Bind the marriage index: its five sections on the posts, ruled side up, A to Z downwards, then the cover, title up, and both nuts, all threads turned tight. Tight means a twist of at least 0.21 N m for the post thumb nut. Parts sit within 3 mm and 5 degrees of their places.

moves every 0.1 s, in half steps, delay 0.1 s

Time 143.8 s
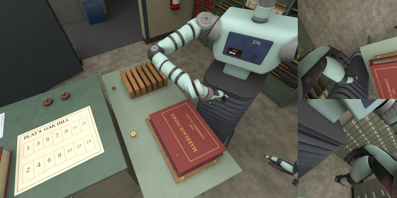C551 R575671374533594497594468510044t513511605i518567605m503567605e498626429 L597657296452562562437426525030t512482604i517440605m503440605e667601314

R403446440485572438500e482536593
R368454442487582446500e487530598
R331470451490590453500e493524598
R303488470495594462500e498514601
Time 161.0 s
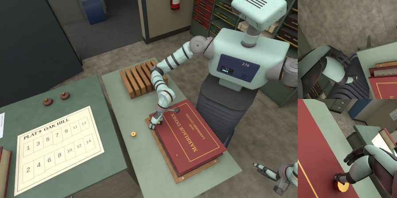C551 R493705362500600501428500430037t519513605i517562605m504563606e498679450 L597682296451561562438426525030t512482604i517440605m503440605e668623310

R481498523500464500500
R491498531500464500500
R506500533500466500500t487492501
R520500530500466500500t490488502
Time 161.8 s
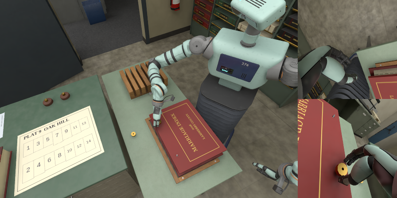C551 R497705369500600500473500404037t506513604i517562605m504563606e496674464 L597681296451561562438426525030t512482604i517440605m503440605e668623311

R522498480500466498500
R515498476500468498500t504504500
R504496476500468500500t503507499
R494496477500466500500t501508499
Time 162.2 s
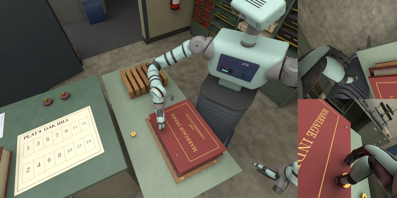C551 R501705364500600500499500400040t514510605i517562605m504563606e495674460 L597682296451562562438426525030t512482604i517440605m503440605e668623310

R485498483500466500500t498509499
R478498493498466500500t494508499
R475498506498466500500t492504499
R478498520500466500500t491499500
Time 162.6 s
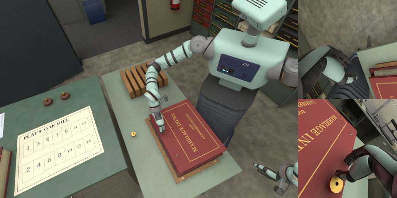C551 R499705361500600500525500403027t518523603i517562605m504563606e495673455 L597682296451561562438426525030t512482604i517440605m503440605e668623311

R484500529500474500500t492494501
R492500533500488500500t495490502
R502500534t498487502
R514498530t502486502
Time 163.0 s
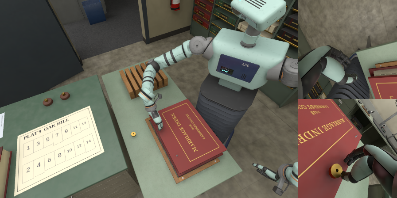C551 R496705365500600500539500408026t506524603i517562605m504563606e494671457 L597682296451561562438426525030t512482604i517440605m503440605e669623311

R517498520t505489501
R511498510t508494501
Rt505500501
Rt503504500
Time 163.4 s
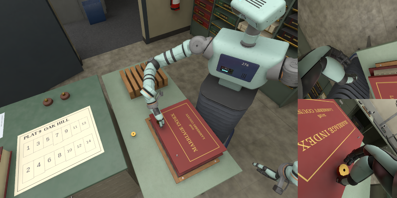C551 R498705369500600500539500408039t511511604i517562605m504563606e494671461 L597681296451562562438426525030t512482604i517440605m503440605e668623311

hold
hold
R501496504t500503500
R501496504t500503500
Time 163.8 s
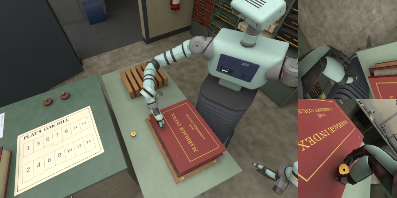C551 R498705369500600500539500408036t513514605i517562605m504563606e494671461 L597682296451561562438426525030t512482604i517440605m503440605e668623311

Rt500503500
hold
Rt500503500
hold
R504498501
R515498501t500503499
R525498500
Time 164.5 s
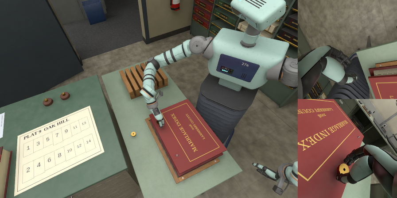C551 R498705369500600500539500408035t512515605i517562605m504563606e494671461 L597682296451562562438426525030t512482604i517440605m503440605e668623311

R527498491
R522496482
R515496476t501506500
R505498472t500507499
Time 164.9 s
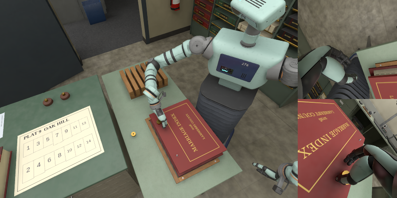C551 R502705367500600500539500408037t513513605i517562605m504563606e494672460 L597682296451562562438426525030t512482604i517440605m503440605e668623311

R493498473t498508499
R483498480
R475498490t493503500
R469498501t493499500
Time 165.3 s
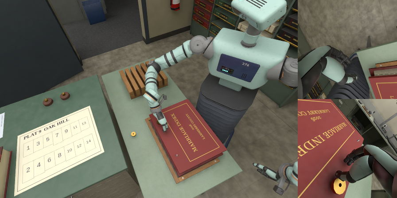C551 R502705362500600500539500408029t518521604i517562605m504563606e494672454 L597682296451561562438426525030t512482604i517440605m503440605e668623311

R470498512t493496501
R477498522t494492501
R487500530t496490502
R498500532t499488502e503506522
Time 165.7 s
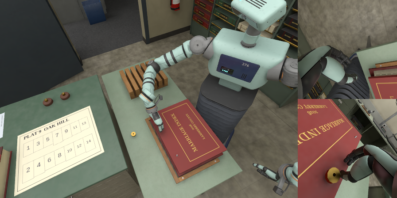C551 R496705363500600500539500408025t510525603i517562605m504563606e494671455 L597682296451561562438426525030t512482604i517440605m503440605e668623311

R510498531t502488501
R518498524t505491501
R524498513t505496500
R528498503t504501500
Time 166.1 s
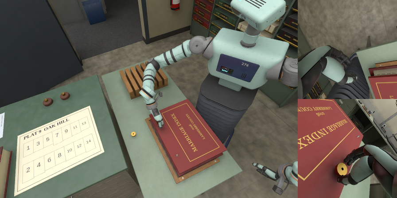C551 R497705369500600500539500408038t509513605i517562605m504563606e494672461 L597682296451562562438426525030t512482604i517440605m503440605e669623311

R525496492t502504500
R521498485
R513498478t500504500
R504496474t499505500
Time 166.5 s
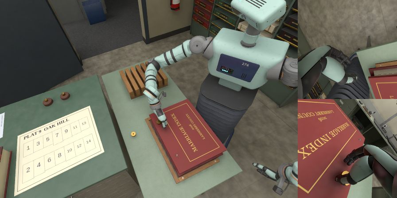C551 R502705367500600500539500408038t513512605i517562605m504563606e495672460 L597682296451561562438426525030t512482604i517440605m503440605e668623311

R492496475t498507499
R483498480t495507499
R474498488t491507499
R468498498t489502499
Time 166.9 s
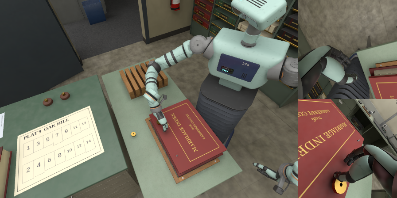C551 R502705362500600500539500408033t520517604i517562605m504563606e495673454 L597682296451561562438426525030t512482604i517440605m503440605e668623311

R468500512t489497500
R475500523t492494500
R485500531t495491501
R498500533t499489502
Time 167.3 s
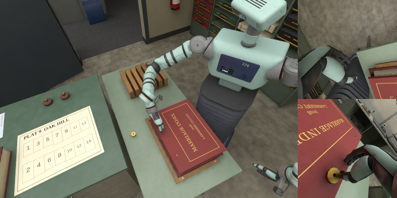C551 R496705363500600500539500408025t509525603i517562605m504563606e494671455 L597682296451561562438426524030t512482604i517440605m503440605e668623310

R510498531t502489502
R518498524t504493501
R524498513t505496501
R528498503t504501500
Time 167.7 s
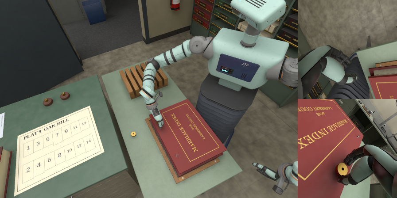C551 R497706369500600500539500408037t508513605i517562605m504563606e494671461 L597681296451562562438426525030t512482604i517440605m503440605e668623311

R527496491t503503500
R523496484t502504500
R513496478
R503498472t500504500
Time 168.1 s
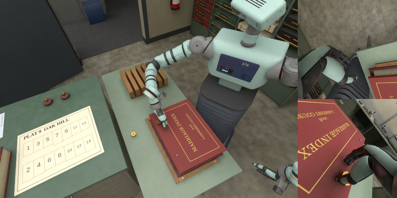C551 R503705367500600500539500408037t513513605i517562605m504563606e494672460 L597682296451561562438426525030t512482604i517440605m503440605e668623311

R491498473t498505499
R480498478t496506499
R472498488t492505499
R467500500t491501500
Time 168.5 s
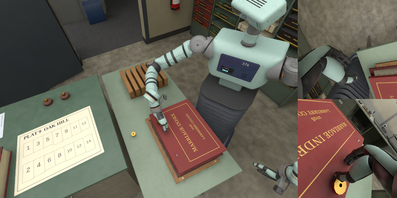C551 R502705362500600500539500408032t519518604i517562605m504563606e494672454 L597682296451561562438426525030t512482604i517440605m503440605e668623311

R468500512t491496500e500504502
R475500523t493493501
R485498532t496490501
R497498536t499489501
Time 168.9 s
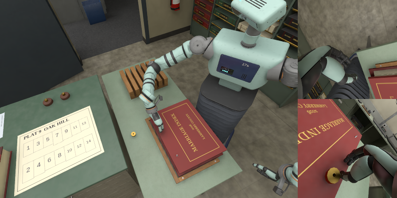C551 R496706362500600500539500408026t509524603i517562605m504563606e494672455 L597682296451561562438426525030t512482604i517440605m503440605e668623310

R510498531t502490501
R518498522t503496501
R514498513t504500501
Rt503503500
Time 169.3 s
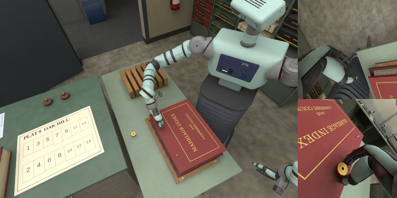C551 R497706369500600500539500408037t509513604i517562605m504563606e494672461 L597681296451562562438426525030t512482604i517440605m503440605e668623311

hold
Rt501502500
R504496501500498500500t501502500
R517494502500486500500
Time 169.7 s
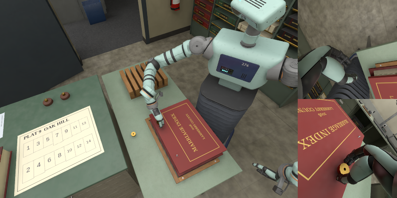C551 R497706369500600500539500408035t512515605i517562605m504563606e494672461 L597682296451561562438426525030t512482604i517440605m503440605e668623310

R530494503500472500500t501502500
R532496496500466500500
R528496487500468500500
R519496479500472500500t500504499
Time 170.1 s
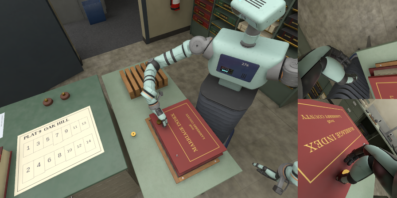C551 R502706369500600500555500416036t513514605i517562605m504563606e494672459 L597682296451562562438426525030t512482604i517440605m503440605e668623310

R508498475500476500500
R494498475500486500500
R480498478t495502499
R472498488t493499500
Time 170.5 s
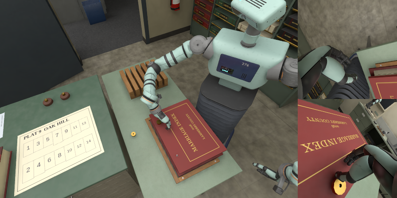C551 R505705364500600500568500427031t518519604i517562605m504563606e494672450 L597682296451561562438426525030t512482604i517440605m503440605e668623310

R467500502t492496501
R470500514t493493501
R475500523t495491501
R485500531t499489501
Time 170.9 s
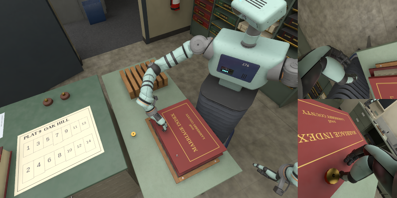C551 R499705362500600500568500427027t510524603i517562605m504563606e494671449 L597682296451561562438426525030t512482604i517440605m503440605e668623310

R498498533t502490501
R510496531t503494501
R520496524t504498501
R526498512t503502500
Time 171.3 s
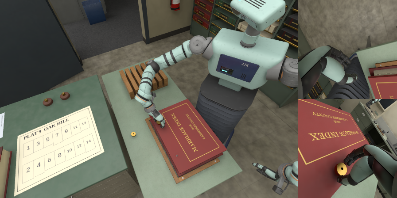C551 R498705369500600500568500427038t509513604i517562605m504563606e493670455 L597682296451562562438426525030t512482604i517440605m503440605e669623311

R528498503t502504500
R527498491
R522498482t501504500
R513496476
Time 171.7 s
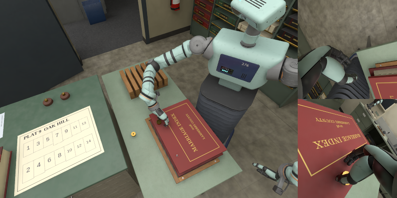C551 R503706369500600500568500427037t513513605i517562605m504563606e494671456 L597682296451561562438426525030t512482604i517440605m503440605e668623311

R503496472t498505500
R493498473t496505499
R480498478t493505499
R472498486t491501499
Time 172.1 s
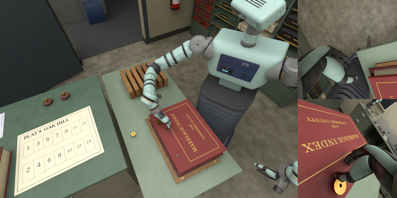C551 R505705364500600501568500427032t519518605i517562605m504563606e494671451 L597681296451562562438426525030t512482604i517440605m503440605e668623311

R467500500t491497500
R468498514t492494501
R475498523t494491501
R485498531t498490501e502506518
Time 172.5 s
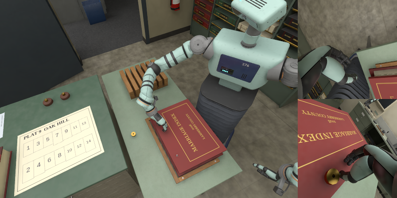C551 R499705363500600501568500427027t510523603i517562605m504563606e494670449 L597682295451561562438426524030t512482604i517440605m503440605e668623310

R496498534t501491501e502506524
R501498531t503495501
R502500524t504500501
R503500514t504502500
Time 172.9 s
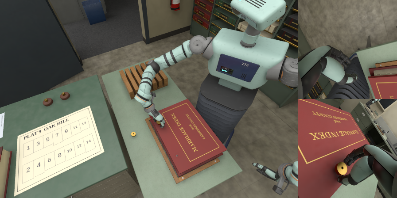C551 R497706369500600500568500427037t508513604i517562605m504563606e494671455 L597682296451562562438426525030t512482604i517440605m503440605e669623311

R501498506t503503500
hold
hold
R502498500
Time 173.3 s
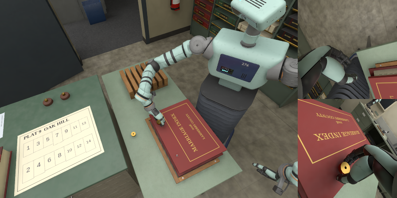C551 R497706371500600500568500427035t512516605i517562605m504563606e494671456 L597682296451561562438426525030t512482604i517440605m503440605e668623311

Rt500503500i500497500m500497500
Rt500505500i500495500m500495500
Rt500505500m500495500
Rt500505500i500495500m500494500
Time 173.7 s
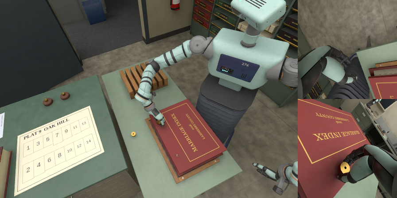C551 R497706370500600500568500427028t512519605i517559605m504560606e494671456 L597682296451561562438426525030t512482604i517440605m503440605e668623311

Rt500501500i500495500m500494500
Ri500499500m500499500
Rt501512497i500493498m500497498
R500498502t503524492i500487495m500494496
R500498502500508500500t504531488i499482493m500490496
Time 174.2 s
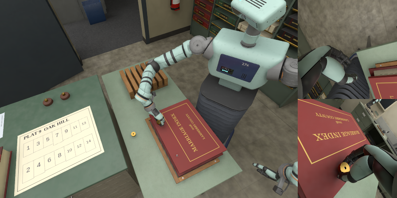C551 R497706370500600500568500427024t512520605i518556605m504556605e494671456 L597682296451561562438426525030t512482604i517440605m503440605e668623311

R500498502500544500500
R500496502500584502500i499482494
R500496500500600502500t502528489m500490496e507506544
R500498500498596500500t502527489i499482493m500489496
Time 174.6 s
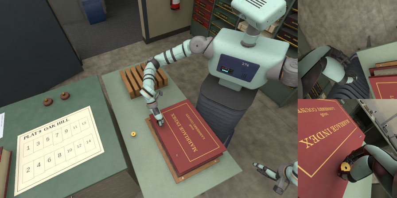C551 R497706370500600502531502405020t513523604i518556605m503557605e494671462 L597682296451561562438426525030t512482604i517440605m503440605e668623311

R498496500496560501500
R496496501498520500500
hold
hold
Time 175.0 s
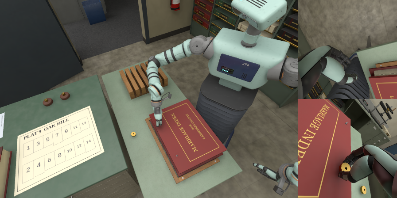C551 R498706370500600500495500400020t511523604i517555605m503556605e495672466 L597682296451561562438426525030t512482604i517440605m503440605e668623310

R494496501500530500500
R494496501500554500500
R493496504499538502500
hold
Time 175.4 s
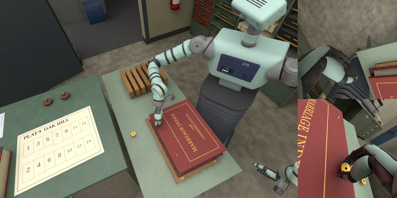C551 R498706370501600500472500404020t511523604i517555605m503556605e495672465 L597682296451561562438426525030t512482604i517440605m503440605e668623310

hold
R493496504
R493496504500506500500
R493496504500530500500
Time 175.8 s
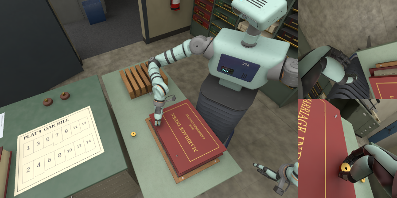C551 R498706370500600500469500405020t511523604i517555605m503556605e495673465 L597682296451561562438426525030t512482604i517440605m503440605e668623310

R495496503500550502500
R495496503500538502500
hold
R493496506
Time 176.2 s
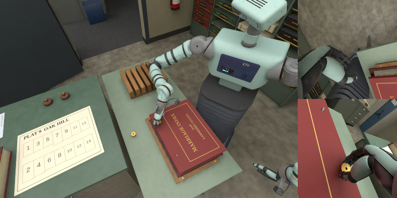C551 R498706369500600500446500416020t510523604i517554604m503557605e496675462 L597682296451561562438426525030t512482604i517440605m503440605e668623310

hold
R493496506500506500500t507528489i500484494m501488495
R493496506502530500500
R493496506502552501500e510522465
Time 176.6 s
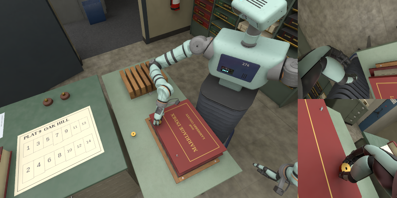C551 R498706370501600500442500419020t510523604i518554605m503557605e496675462 L597682296451561562438426525030t512482604i517440605m503440605e668623311

R495496505500538502500
R495496505500514502500
hold
hold
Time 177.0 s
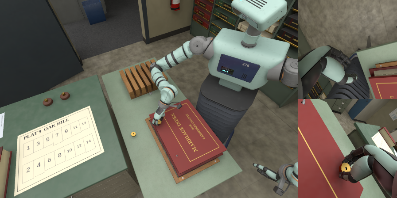C551 R498706369500600500426500433020t510523604i519553604m504557605e498678457 L597682296451561562438426525030t512482604i517440605m503440605e668623311

R494496508500530500500t509528489
R494496508500554500500
R494496508502538501500
R496496507502514501500
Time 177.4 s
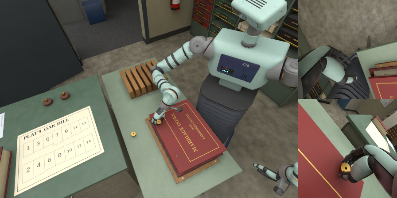C551 R497706369501600499413500451020t510523604i519553604m504557605e499680453 L597682295451561562438426524030t512482604i517440605m503440605e668623311

hold
hold
R494496510500532502500t509528488
R494498510502556500500
